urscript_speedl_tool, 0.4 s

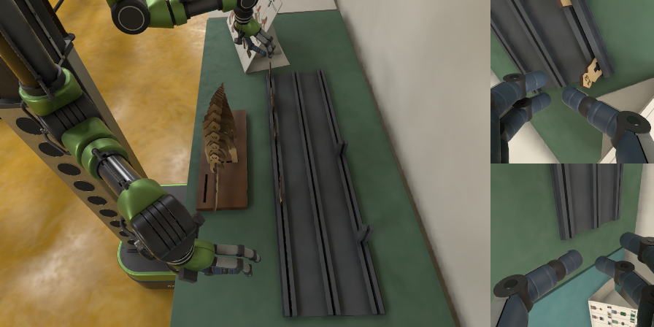R -63 643 205, 64 77 0, 77 -64 0, 23, tips 0 1 141, 12 52 147, -12 29 147. L 23 683 1004, 48 87 -9, -72 45 52, 12, tips 0 -1 141, 12 -32 147, -12 -28 147. Base. Camera 810, -5 80 59, 100 7 0

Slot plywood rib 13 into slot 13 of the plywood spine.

speedl(in_tool([0.001, 0.000, -0.001, 0.00, 0.00, 0.00]), a=5) # right
rq_move(209) # right
set_thumb([0.000, 0.000, 0.000]) # right
set_index([0.000, 0.000, 0.000]) # right
set_middle([0.000, 0.000, 0.000]) # right
speedl(in_tool([-0.010, 0.031, 0.048, 0.00, 0.01, 0.08]), a=5) # left
rq_move(231) # left
set_thumb([0.000, 0.000, 0.000]) # left
set_index([0.000, 0.000, 0.000]) # left
set_middle([0.000, 0.000, 0.000]) # left
set_base([0.000, 0.000, 0.000])
